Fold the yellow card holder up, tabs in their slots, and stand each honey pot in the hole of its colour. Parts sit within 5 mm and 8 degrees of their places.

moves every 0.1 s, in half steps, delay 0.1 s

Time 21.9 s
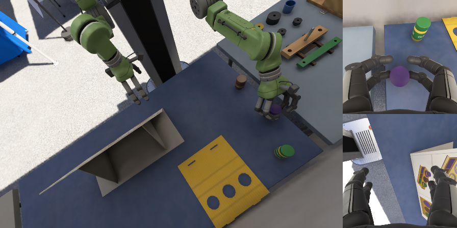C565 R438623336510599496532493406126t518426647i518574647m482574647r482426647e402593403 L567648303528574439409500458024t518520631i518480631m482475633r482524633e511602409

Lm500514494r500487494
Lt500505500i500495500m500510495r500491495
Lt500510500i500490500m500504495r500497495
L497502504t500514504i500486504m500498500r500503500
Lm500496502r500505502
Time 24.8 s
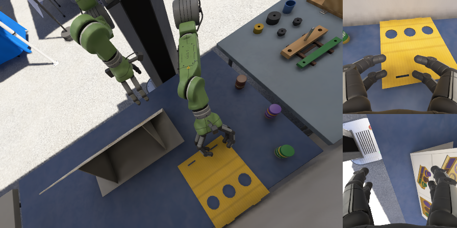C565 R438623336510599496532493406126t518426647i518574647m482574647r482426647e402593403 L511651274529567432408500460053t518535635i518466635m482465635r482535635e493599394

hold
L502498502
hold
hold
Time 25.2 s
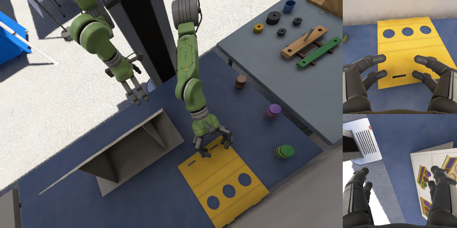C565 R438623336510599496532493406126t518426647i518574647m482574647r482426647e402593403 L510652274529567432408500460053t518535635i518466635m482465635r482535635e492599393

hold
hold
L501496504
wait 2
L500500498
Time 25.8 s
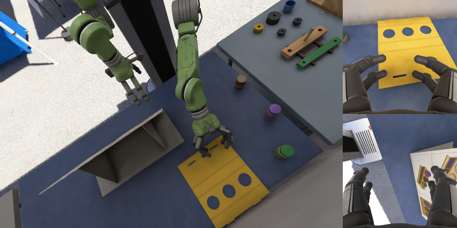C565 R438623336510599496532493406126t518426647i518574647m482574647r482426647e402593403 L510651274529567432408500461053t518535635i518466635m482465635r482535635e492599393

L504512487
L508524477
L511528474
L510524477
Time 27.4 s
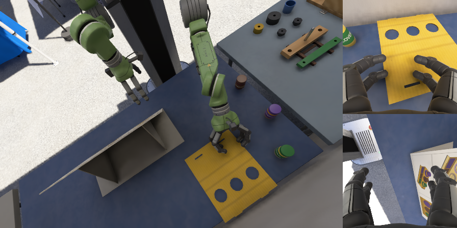C565 R438623336510599496532493406126t518426647i518574647m482574647r482426647e402593402 L525657277522566428405499470053t518535635i518466635m482467634r482536635e500601397

Lm500496501
L504512511502502498500m500500499
Lm500502499
Lr500496501
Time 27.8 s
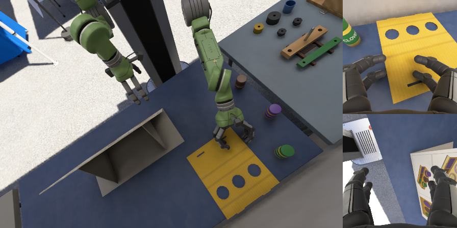C565 R438623336510599496532493406126t518426647i518574647m482574647r482426647e402593402 L528657280519566427403499474053t518535635i518466635m482463636r482536634e501602400

L501510508t500502503i500497504m500498504r500499505
L501492508t500507510i500491512m500492511r500506514
L497474508t500511511i500486511m500487511r500513515
L478472500502490498500t500514507i500484507m500484507r500517510
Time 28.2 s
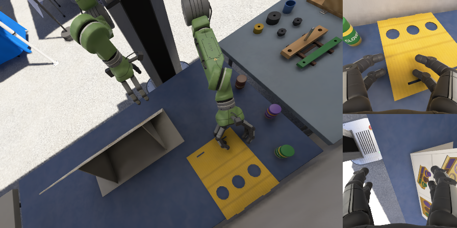C565 R438623336510599496532493406126t518426647i518574647m482574647r482426647e402593402 L528655281519567428403499474065t518539641i518459642m482458642r482538643e501602401

L455480492502480500500t500514503i500487502m500487502r500518502
L443490491504474501500r500510498
L439492491504472501500t500506500m500496500r500505497
L443494492504474501500t500503500
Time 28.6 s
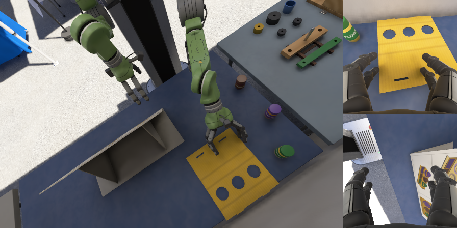C565 R439623336510599496532493406126t518426647i518574647m482574647r482426647e402593402 L519652279529569433408500460095t518555646i518444647m482444646r482557648e496601399

L452498493504478501500r500500499
L469502494502484502500
L480506498502490502500
L492510501
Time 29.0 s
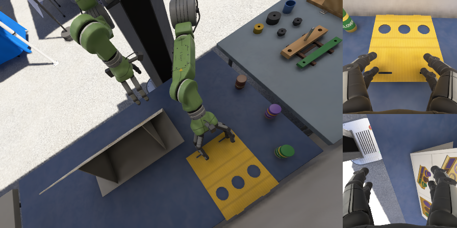C565 R438623336510599496532493406126t518426647i518574647m482574647r482426647e402593402 L510653278538570440415500447098t518557646i518444647m482443646r482557647e490598392

L498512502
L502510502
L502508502
L500508502
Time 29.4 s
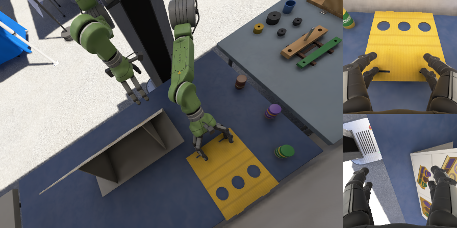C565 R438623336510599496532493406126t518426647i518574647m482574647r482426647e402593403 L509655278538571440416500446098t518557646i518444647m482443646r482557647e490597391

L501510504
L505512507
L510512514500504500500
L520512524500508500500
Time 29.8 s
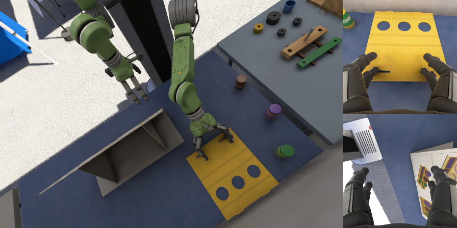C565 R438623336510599495532493406126t518426647i518574647m482574647r482426647e402593402 L509655278538570440416500446098t518557646i518444647m482443646r482557646e490597391

L528512536502510500500
L531512542502512502500m500495500
L524510545500512502500m500495500
L517510540500510502500
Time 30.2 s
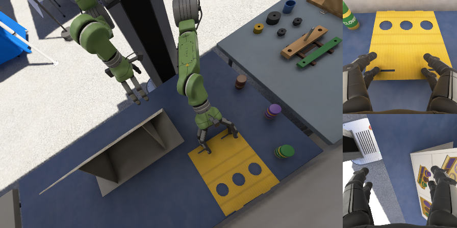C565 R438623336510599496532493406126t518426647i518574647m482574647r482426647e402593402 L514655284534570437411501454098t518557646i518444647m482445646r482559646e493601399

L511510530500506502500m500496500r500498500
L507510520r500498500
Lr500498500
Lm500496500
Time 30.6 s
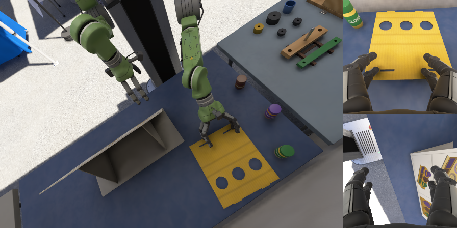C565 R438623336510599496532493406126t518426647i518574647m482574647r482426647e402593402 L516655289531570435410501457098t518557646i518443647m482444647r482558646e494604406

Lr500498500
L501506504
L502494498r500498501
L504482487498500502500r500498501
L508480457492500499500m500499500r500500501
L508492432491498496500m500502500r500501500
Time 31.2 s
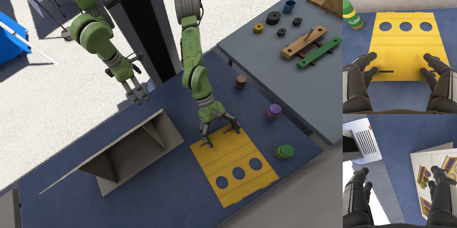C565 R439623336510599496532493406126t518426647i518574647m482574647r482426647e402593402 L516654287531570436410501457098t518557646i518443647m482440647r482556647e494603404

L507498420489496496500
L507500418489496496500
L508504434491498496500
L506510456492500497500m500501500
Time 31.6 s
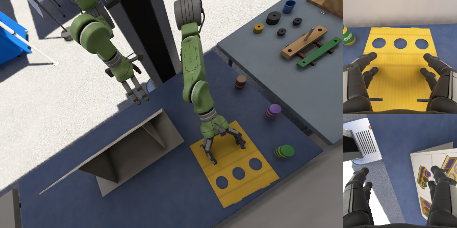C565 R438623336510599495532493406126t518426647i518574647m482574647r482426647e402593402 L518653270535564431411500455098t518557646i518443647m482442647r482557647e494597389

L504514480
L500510498
L502510511
L504510521502502500500
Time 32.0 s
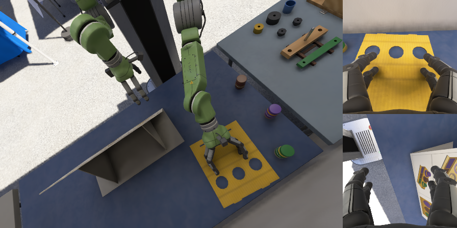C565 R438623336510599496532493406126t518426647i518574647m482574647r482426647e402593403 L519655264536561429411500455098t518557646i518443647m482443647r482557647e495594382

L505510538504504501500
L504510554506506501500
L499510563506506503500r500499500
L494510568506506503500
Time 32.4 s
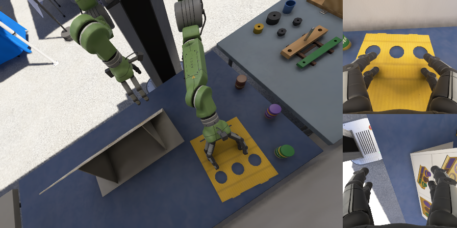C565 R438623336510599496532493406126t518426647i518574647m482574647r482426647e402593402 L520655270534562429410500457098t518557646i518443647m482444647r482558647e495598389

L487510569508504503500
L484510566508500503500m500499500r500499500
L481510562508498503500
L482510556508498503500r500499500
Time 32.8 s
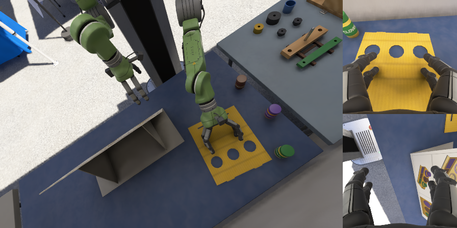C565 R438623336510599496532493406126t518426647i518574647m482574647r482426647e402593402 L518655281530564430408500460098t518557646i518443647m482443646r482557647e494603403

L483510546508498503500
L488510532
L494510519
hold
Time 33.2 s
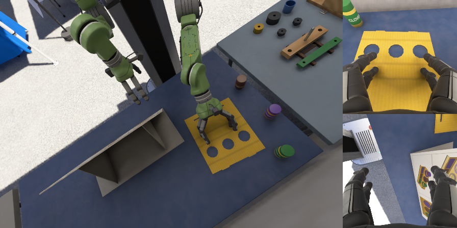C565 R438623336510599496532493406126t518426647i518574647m482574647r482426647e402593402 L514655292530568433409500459098t518557646i518443647m482443646r482557646e493605410

hold
Rt500503500i500498500m500498500r500502500 L497512518504498501500
Rt500508500i500492500m500492500r500508500 L495512530
Rt500512500i500488500m500488500r500512500 L490512543506496501500
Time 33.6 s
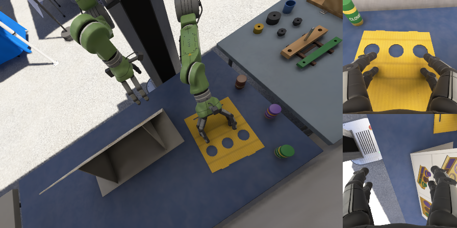C565 R438623336510599496532493406126t518427647i518573647m482573647r482427647e402593402 L513655293530568433409500458098t518557646i518443647m482442646r482557646e493605411

Rt500511500i500489500m500489500r500511500 L486512556506492503500m500501501
Rt500508500i500489500m500489500r500511500 L484512564506492503500
Rt500506500i500489500m500489500r500511500 L484510564508492503500
Rt500504500i500489500m500489500r500511500 L485512558508492503500
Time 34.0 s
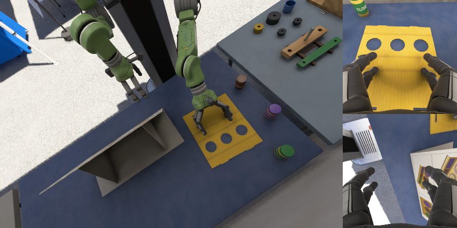C565 R438623336510599496532493406104t518440647i518560647m482560647r482440647e402593402 L511655303533570436411500455098t518557646i518443647m482442647r482557646e492607420

Rt500505500i500489500m500489500r500511500 L487512548506492503500m500501500r500499501
Rt500507500i500489497m500489497r500511497 L491512539504494503500
Rt500508500i500489493m500489493r500511493 L495512528504496503500
Rt500509500i500488487m500488487r500512487 L499512518
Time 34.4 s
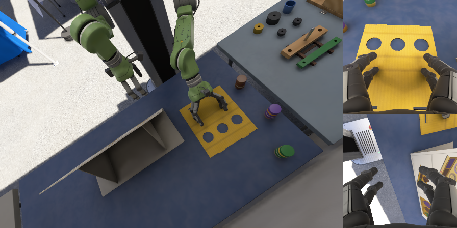C565 R438623336510599496532493406083t518447647i518546647m482546647r482454647e402593402 L508655312535572439413500450098t518557646i518443647m482443647r482558647e492607427

Rt500509496i500488486m500488486r500511486 Lr500498500
Rt500509493i500490490m500490490r500510490
Rt500508490i500497496m500497496r500503496 Lr500497500
Rt500511487i500498499m500498499r500503499
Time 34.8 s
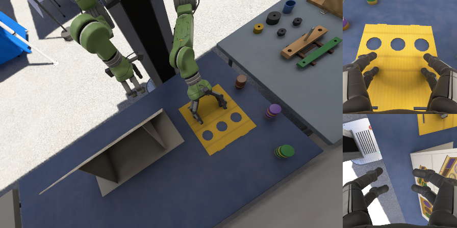C565 R438623336510599496532493406056t518459644i518530632m482530632r482469632e402593402 L508655313535572440414500450098t518557646i518443647m482443647r482558647e492607427

Rt500511490i500497500m500497500r500503500
Rt500509494
Rt500501503i500497499m500497499r500503499
Rt500499504i500491497m500491497r500509497 Lr500496500
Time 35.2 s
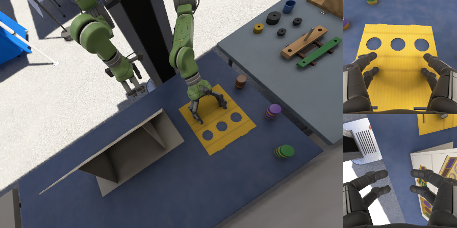C565 R438623336510599496532493406040t518472631i518527631m482527631r482473631e402593402 L508655313535572440414500450098t518557646i518443647m482443647r482558646e492607427

Rt500494502i500499500m500499500r500501500
Rt500501497
Rt500502496 L501510508t500499500i500501500m500501500r500495501
R502500502498488502500 L501490508t500493500i500507500m500507500r500492500
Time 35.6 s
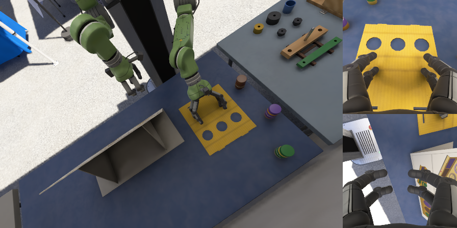C565 R438623336510599496532493406039t518469634i518524630m482524630r482476630e402593402 L508655313535572440414500450098t518557646i518443647m482443647r482558646e492607427

R504500503495472505500t500502499i500501500m500501500 L501462508t500488500i500512500m500512500r500487500
R504498503493460507500t500502500 L504454501508512491500t500489500i500512498m500512499r500487498
R503500505492454509500t500502500 L506472501520526479500t500493500i500512493m500512494r500487492
R507500505492448509500 L508486501527536472500t500496499i500513487m500512488r500487486
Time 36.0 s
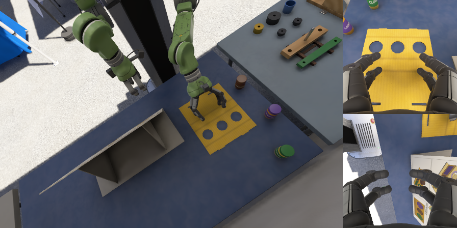C565 R439623336508600494549491413037t518472631i518526631m482526631r482474631e401592403 L508650314535573441412504453077t518547646i518453646m482453646r482546646e492606428

R509500506492444509500 L510488500530542471500t500496497i500512487m500513486r500488487
R513500506490440510500 L514488499532546469500t500494493i500504494m500506492r500496494
R517500509490436510500 L516486501532548469500t500492489i500503495m500503494r500497496
R522500512490432512500 L518482501534550472500t500489489i500499500m500499500r500501500
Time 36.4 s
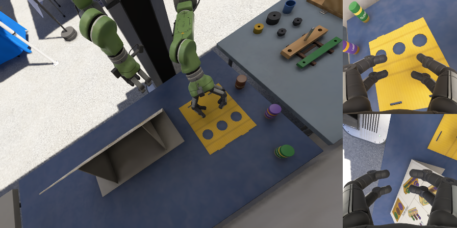C565 R440623337504599491577491437036t518474631i518526631m482526631r482474631e400590403 L510647314534577447406528480058t518542645i518468633m482467634r482532633e492603424

R528502513489430514500 L522480502534554472500t500491498i500506497m500505498r500495497
R534502512491426515500 L524478500534558470500t500502501i500502499m500502499r500499499
R538502513491424515500 L524478500536562470500t500501498
R543504510489420516500 L524476500538564472500t500499494
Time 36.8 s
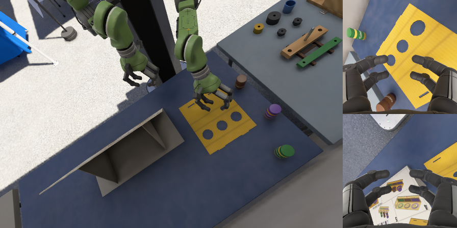C565 R446624339501599484599497485036t518474631i518526631m482526631r482474631e397590402 L514644314532582454416548526044t518531636i518470631m482470631r482530631e493601419

R546506506489418518500 L524476500535566474500t500497497i500502499m500502499r500498500
R548506503488416520500 L524478500535570474500t500496499i500508497m500508497r500492497
R549506499488416520500 L524478500535572476500t500499499i500499500m500499500r500501500
R548508491488414522500 L526476501535574478500
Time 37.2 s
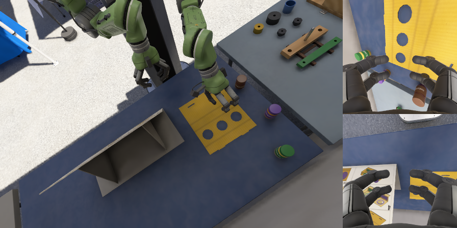C565 R457625340499597475585514552036t518474631i518526631m482526631r482474631e398589398 L520639314529588463458547578041t518530632i518473630m482473630r482527630e495597413

R550508481488414522500 L524478500533576478500
R547508474487414524500 L524478500530578479500r500502501
R547508468487412524500 L524478500532578481500
R544508461485414524500 L524478500530578483500
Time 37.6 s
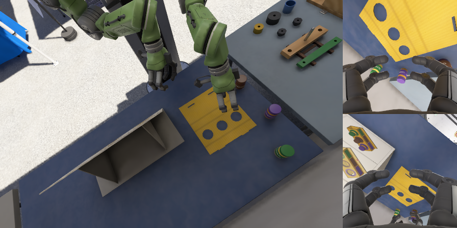C565 R468627336501594466532532589036t518474631i518526631m482526631r482474631e403589394 L526634314524592470517527595043t518530631i518470630m482470630r482530630e498593407

R541510455483416525500 L524478500527580485500
R540510450483416527500 L523478498525580486500
R540510446481418527500 L523478496525580488500
R541512444481422525500 L523480494523580488500
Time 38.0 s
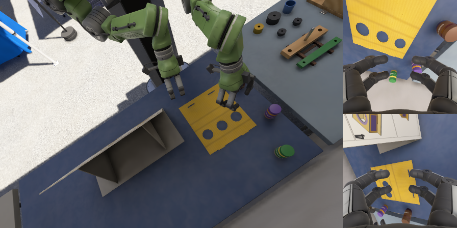C565 R478629326506591458465541584036t518474631i518526631m482526631r482474631e409589390 L531630314519595476570504571044t518530631i518470630m482470630r482530631e502589401

R541512444481424525500 L521480494520578489500
R543514445479428527500 L520484491520578491500
R545518445479430527500 L519484487518576491500
R546524447479434525500 L515488482516574493500
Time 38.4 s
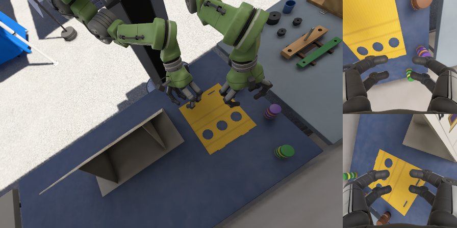C565 R488632314514586452418538544036t518474631i518526631m482526631r482474631e415590386 L536626312514597482598489518044t518530631i518470630m482470630r482530631e506585395

R547526452478438522500 L508492479513572494500
R547532456478442520500 L504496480513570494500
R546536458480446521500 L499500484511568496500
R548542462480452519500 L497500485509564496500
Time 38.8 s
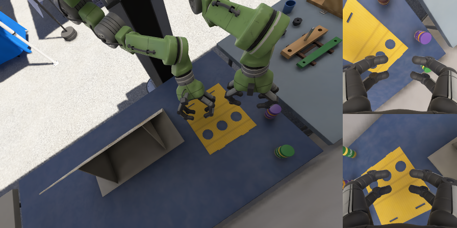C565 R499638303522582447403523495036t518474631i518526631m482526631r482474631e422592381 L538625308510599487592486463044t518530631i518470630m482470630r482530631e509581387

R547544466481456517500 L496502489509562496500
R537538474483458515500 L495502493507560497500
R523526484483462513500 L497500495506556499500
R509514494488476508500 L498498500504538499500
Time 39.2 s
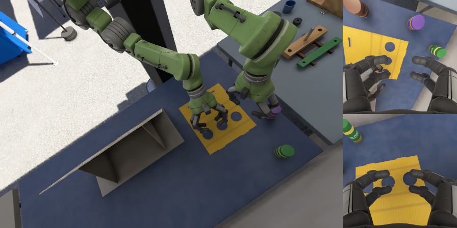C565 R509647295529578445409506459036t518474631i518526631m482526631r482474631e429594375 L537625305507599490564488424044t518530631i518470630m482470630r482530631e511580383

R502504498 L498498502
hold
R498500502500500500500
hold
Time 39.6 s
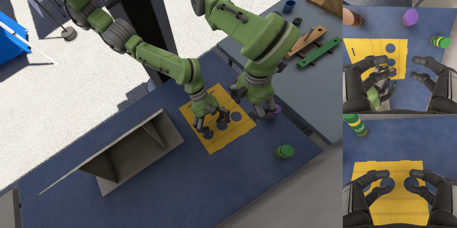C565 R511649294533577445414500449036t518474631i518526631m482526631r482474631e429594375 L537625304505599491550489414044t518530631i518470630m482470630r482530631e511579382

R498500500
R501508496
R505522493
R510532490
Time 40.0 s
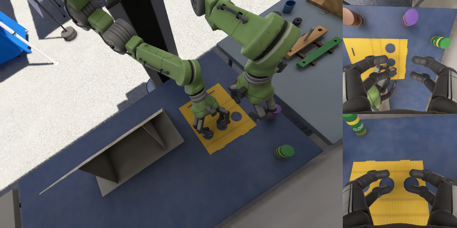C565 R511651293532577445414500449036t518474631i518526631m482526631r482474631e429595375 L537625304505599491550489414044t518530631i518470630m482470630r482530631e511579382

R510538490t500501500i500499500m500499500r500501500
R505536493t500507500i500493500m500493500r500507500
R503526496t500512500i500488500m500488500r500511500
R500512500t500502499i500497499m500497499r500503499
